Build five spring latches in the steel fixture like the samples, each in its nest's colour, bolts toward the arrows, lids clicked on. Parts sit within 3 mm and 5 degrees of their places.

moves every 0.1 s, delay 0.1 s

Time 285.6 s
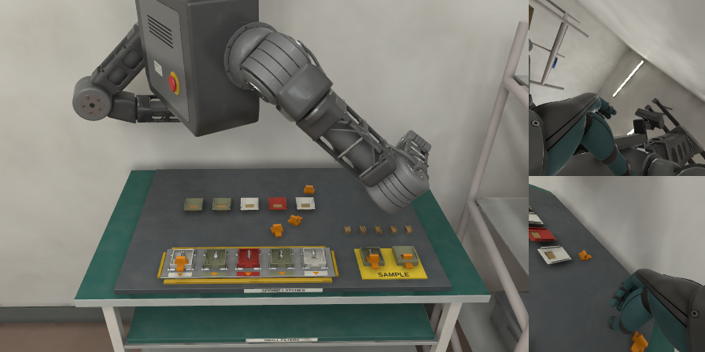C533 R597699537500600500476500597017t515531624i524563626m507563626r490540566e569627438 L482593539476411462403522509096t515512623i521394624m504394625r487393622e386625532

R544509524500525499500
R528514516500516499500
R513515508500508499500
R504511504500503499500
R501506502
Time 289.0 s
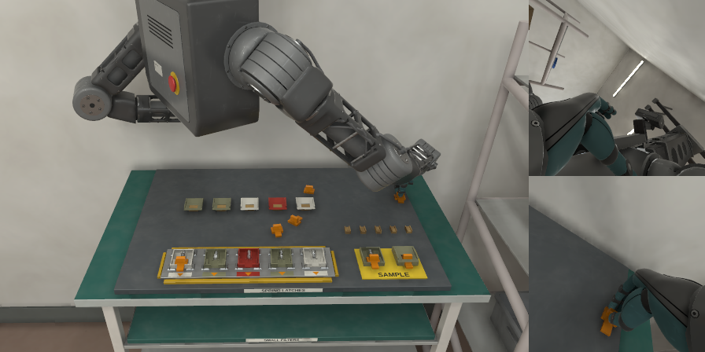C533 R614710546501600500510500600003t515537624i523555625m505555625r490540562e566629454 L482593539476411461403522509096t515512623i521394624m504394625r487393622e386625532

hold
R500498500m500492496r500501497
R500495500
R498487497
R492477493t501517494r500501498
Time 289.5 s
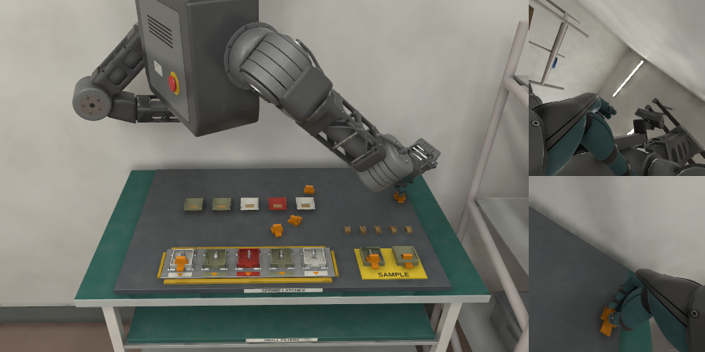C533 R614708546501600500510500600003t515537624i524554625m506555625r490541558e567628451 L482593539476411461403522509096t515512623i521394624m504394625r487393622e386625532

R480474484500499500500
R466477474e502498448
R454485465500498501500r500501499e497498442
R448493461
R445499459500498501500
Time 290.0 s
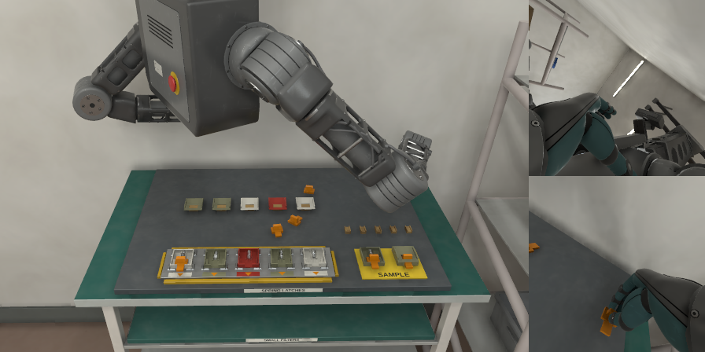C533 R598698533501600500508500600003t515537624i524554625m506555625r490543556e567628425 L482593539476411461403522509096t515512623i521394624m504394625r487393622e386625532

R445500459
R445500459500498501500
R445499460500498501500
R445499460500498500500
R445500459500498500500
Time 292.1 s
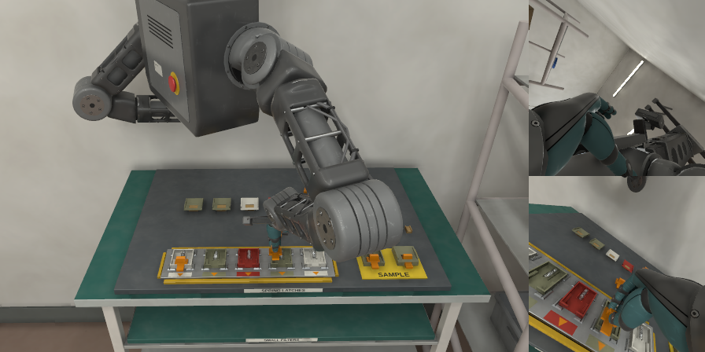C533 R511698466500600500498500600003t515537624i524554625m506555625r490543556e535601369 L482593539476411461403522509096t515512623i521394624m504394625r487393622e385625532

B474515500
B461522500
B453526500
B450528500
B452527499
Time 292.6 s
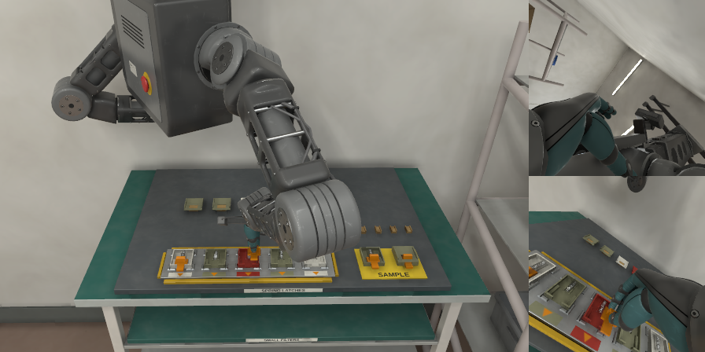C533 R490698466500600500498500600003t515537624i524554625m506555625r490543556e512601369 L462593539476411462403522509096t515512623i521394624m504394625r487393622e362625531

B458524499
B468518500
B482510500
hold
hold
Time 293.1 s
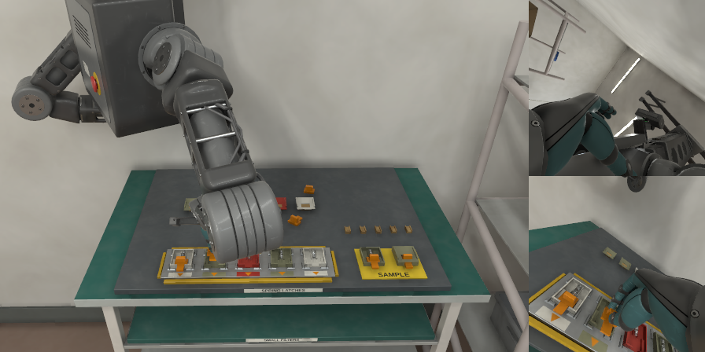C533 R470698465500600500498500600003t515537624i524554625m506555625r490543556e495601369 L442593538476411462403522509096t515512623i521394624m504394625r487393622e346625531

hold
hold
hold
hold
R500502500
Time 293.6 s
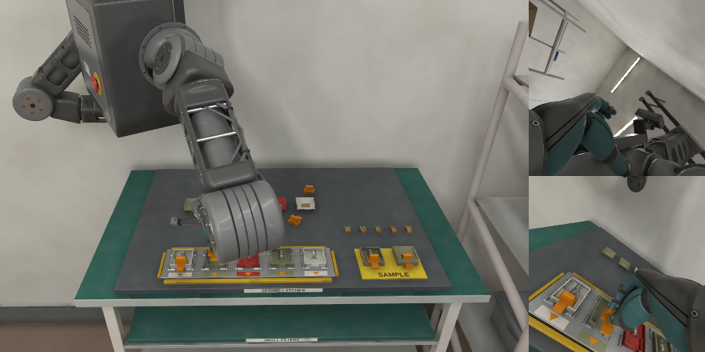C533 R471698466500600500498500600003t515537624i524554625m506555625r490543556e496601369 L443593539476411462403522509096t515512623i521394624m504394625r487393622e347625531

R500504500
R500508500
R500510500
R499509500
R499506500
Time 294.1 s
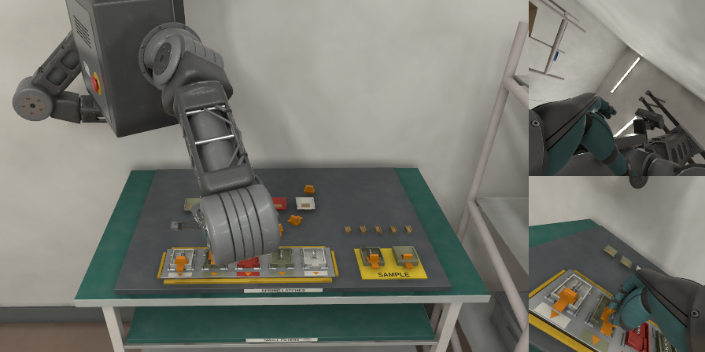C533 R471702466500600500498500600003t515537624i524554625m506555625r490543556e494604369 L443593539476411462403522509096t515512623i521394624m504394625r487393622e346625531

hold
hold
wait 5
R500501500501500500500
R500503500
R499505500502500500500
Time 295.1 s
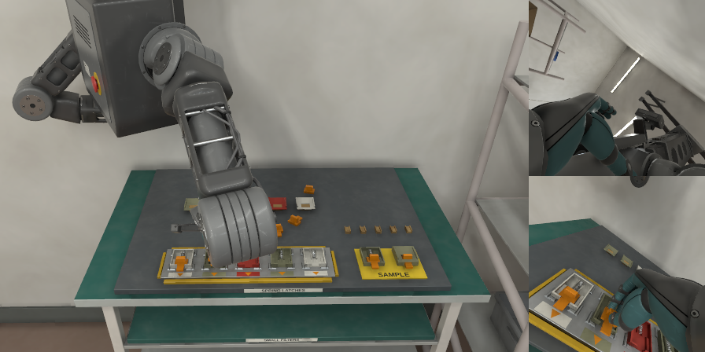C533 R471703466500600501498499600003t515537624i524554625m506555625r490543556e494604369 L443593539476411462403522509096t515512623i521394624m504394625r487393622e346625531

R499507500502500499500
R499509500
R500509500
R501506500
R501503500
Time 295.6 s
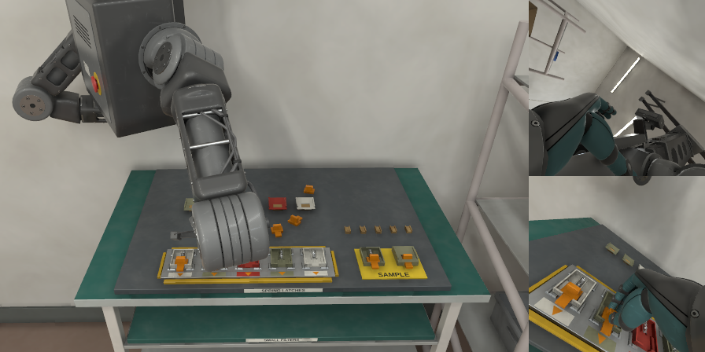C533 R471707466501600503498497600003t515537624i524554625m506555625r490543556e491607369 L443593539476411462403522509096t515512623i521394624m504394625r487393622e346625531

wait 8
Rt501509497i499495498m500495497
Rt500501500i500499500m500499500
Rt500498500i500502500m500502500
Rt500496500i500504500m500504500
Rt500494500i500507500m500508500r500499502
Rt500495500i500507500r500499505
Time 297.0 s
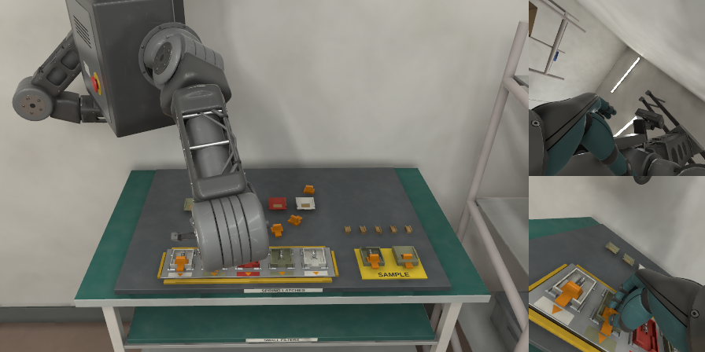C533 R471707466501600503498497600011t515533624i524558625m506559625r490543556e491607369 L443593539476411462403522509096t515512623i521394624m504394625r487393622e346625531

Rt500498500m500504500r500499506
Ri500502500r500499505
R500499500t500501500r500499505
R500495500r500499504
R502490502r500499503
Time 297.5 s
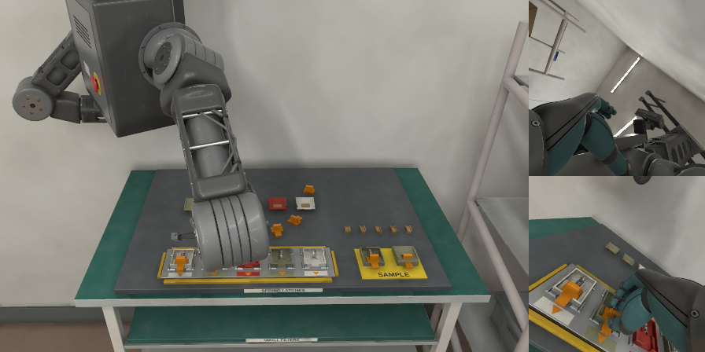C533 R471706466501600503498497600017t515531625i524563625m506563625r490541564e491606369 L443593539476411462403522509096t515512623i521394624m504394625r487393622e346625531

R506483506
R515481514500499500500r500500501
R528486525500497501500
R539493535499496501500
R546497541499496500500
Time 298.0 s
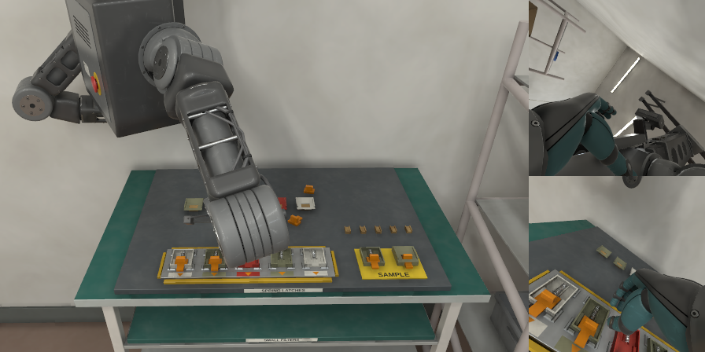C533 R482699475501600502495498600017t515531625i524563625m506563625r490540566e501608374 L443593539476411462403522509096t515512623i521394624m504394625r487393622e346625531

R548499544499496500500
R550500545499496501500
R549501545499496501500
R544504540500496501500
R534508532500497501500
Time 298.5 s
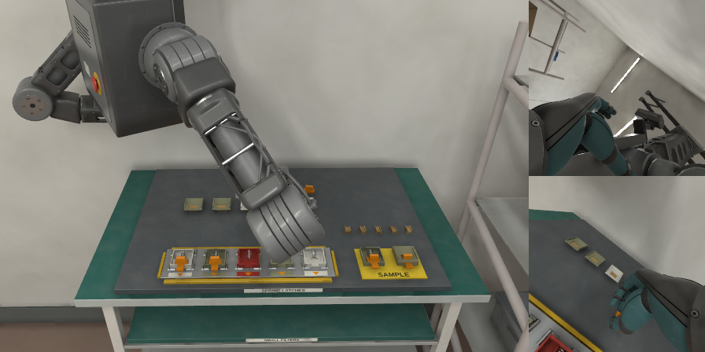C533 R507700498500600500487500599017t515531625i524563625m506563625r490540566e514619391 L443593539476411462403522509096t515512623i521394624m504394625r487393622e346625531

R522512519500498500500
R510513510
R503510503
R501505501
R500502499
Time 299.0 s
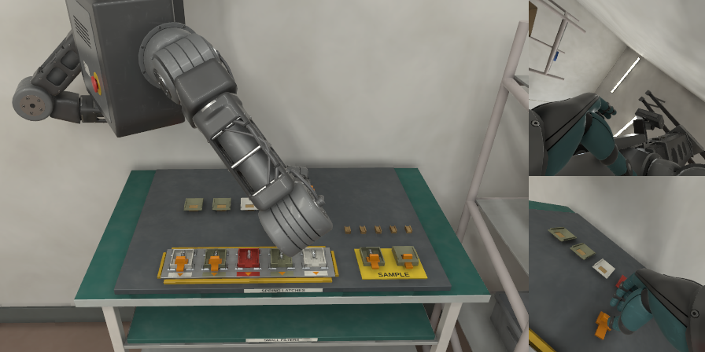C533 R513705504500600500486500599017t515531625i524563625m506563625r490540566e517623397 L443593539476411462403522509096t515512623i521394624m504394625r487393622e346625531

hold
hold
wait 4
R501502500
R501505499
R501510499500499500500
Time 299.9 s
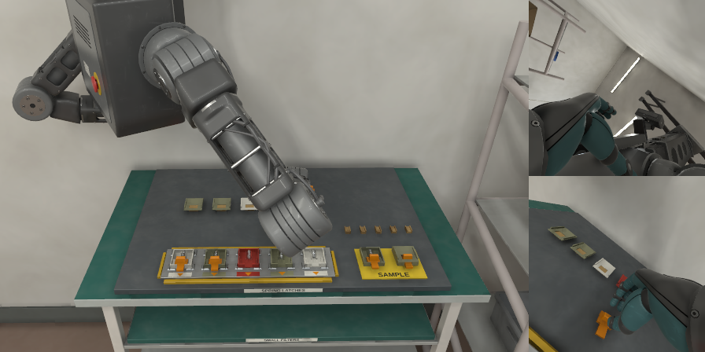C533 R513706504500600500486500599017t515531625i524563625m506563625r490540566e516623397 L443593539476411462403522509096t515512623i521394624m504394625r487393622e346625531

R500513499
R500511500
R500507500
R500503500
hold
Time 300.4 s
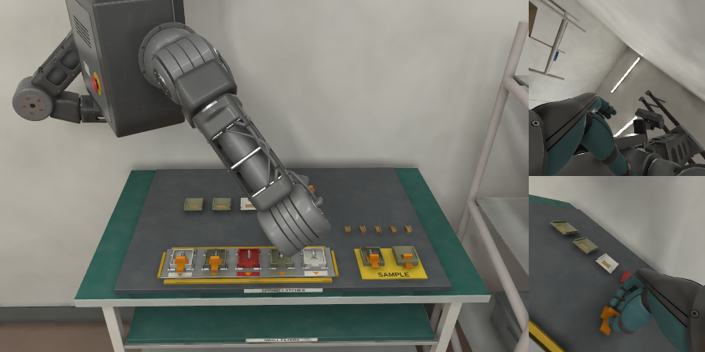C533 R513710503500600500485500599017t515531625i524563625m506563625r490540566e516625399 L443593539476411462403522509096t515512623i521394624m504394625r487393622e346625531

hold
Rt500506500i500495500m500495500
hold
Ri500495500m500495500
Rt500505500i500494500m500495500
Rt500505500i500495500m500495500
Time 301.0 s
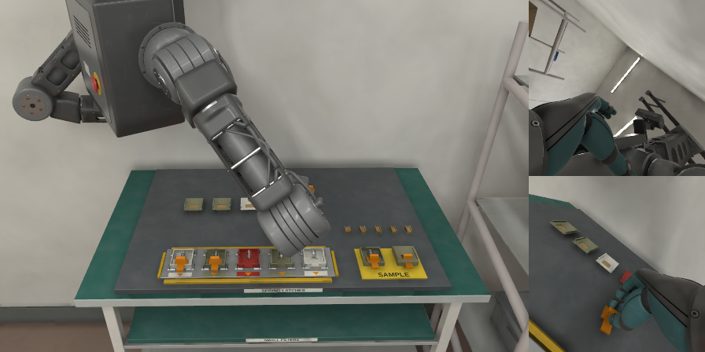C533 R513710503500600500485500599007t515536625i524558626m506558625r490540566e516625399 L443593539476411462403522509096t515512623i521394624m504394625r487393622e346625531

Rt500501500i500497500m500499500
Rt501508497i499497498m500498498r500500499
Rt502514494i498494497m500495496r500500497
Rt502519492i498493496m500492495
Rt502517493i498492497r500500497
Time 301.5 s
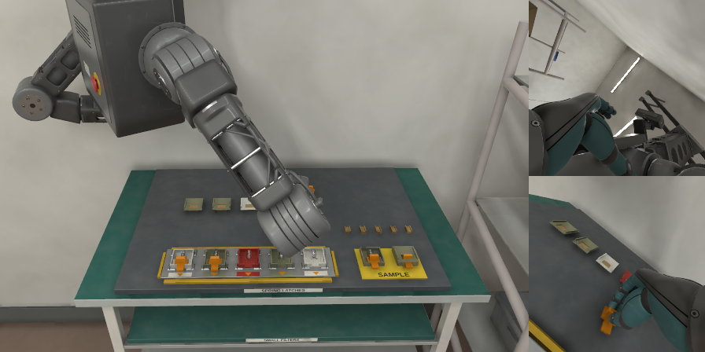C533 R513710503500600500485500599003t515538624i524556625m506557625r490540564e516625399 L443593539476411462403522509096t515512623i521394624m504394625r487393622e346625531

Rt502516494i498491497m499492497r500500497
hold
Rr500500497
hold
R500498500r500501497
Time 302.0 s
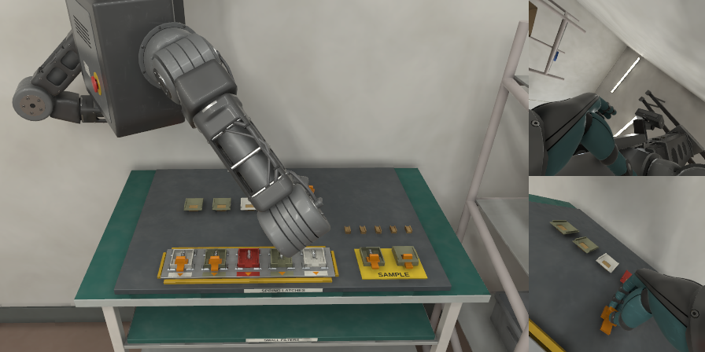C533 R513710503500600500485500599003t515538624i523556626m506556625r490541560e516625399 L443593539476411462403522509096t515512623i521394624m504394625r487393622e346625531

R500495500
R498487497
R495477491500501499500r500501498
R489474478500502500500
R481476463500504500500
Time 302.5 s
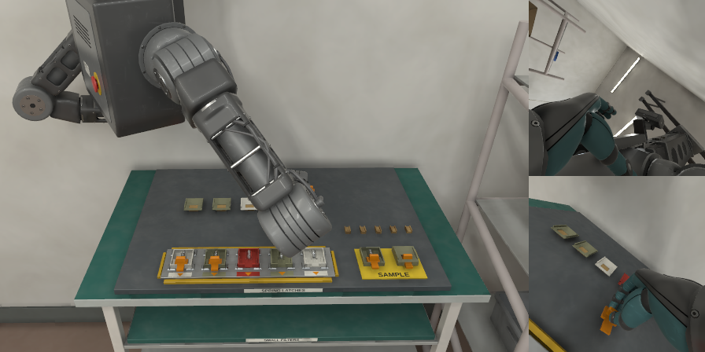C533 R512703501501600500486500599003t515538624i523556626m506556625r490542557e516620393 L443593539476411461403522509096t515512623i521394624m504394625r487393622e346625531

R474483451500505500500
R470492445500506500500
R470499446500506500500
R472504451500505500500
R479508463500503501500
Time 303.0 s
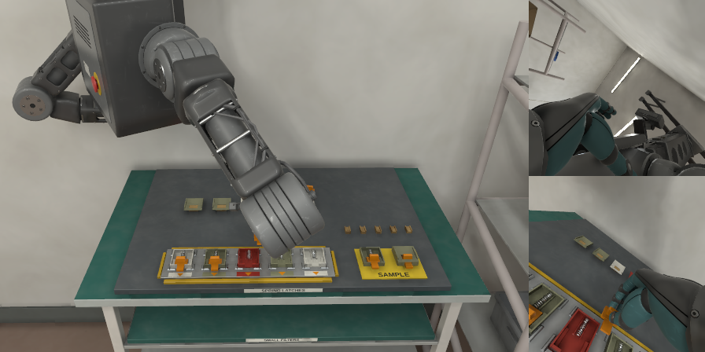C533 R498698475501600500495500600003t515538624i523556626m506556625r490542556e508600374 L443593539476411461403522509096t515512623i521394624m504394625r487393622e346625531

R488511477499502501500
R495510490
R498506497
R499503499
R500501500
